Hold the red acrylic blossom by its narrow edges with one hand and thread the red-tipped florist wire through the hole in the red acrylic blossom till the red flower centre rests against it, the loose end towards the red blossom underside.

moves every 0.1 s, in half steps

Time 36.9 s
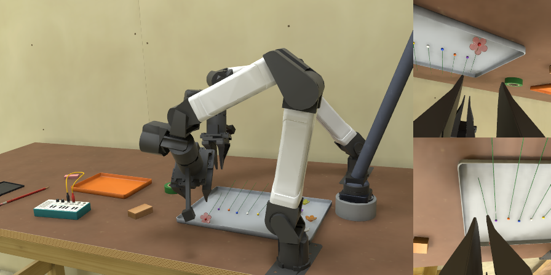C514 R503600559494595468597498476012 L488601503513570570402500519044

hold
hold
hold
hold
hold
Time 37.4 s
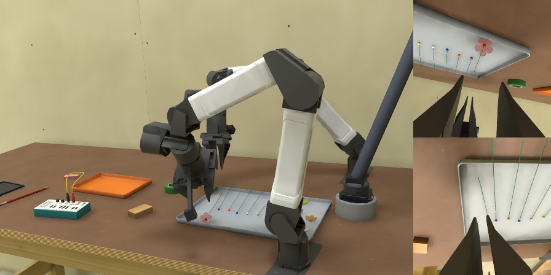C514 R503600559494595468597498476012 L489601503515570570402502519044

hold
hold
hold
hold
hold
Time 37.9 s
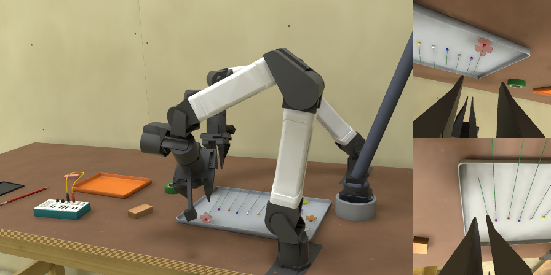C514 R503600559494595468597498476012 L489601503515570570402502519044

done
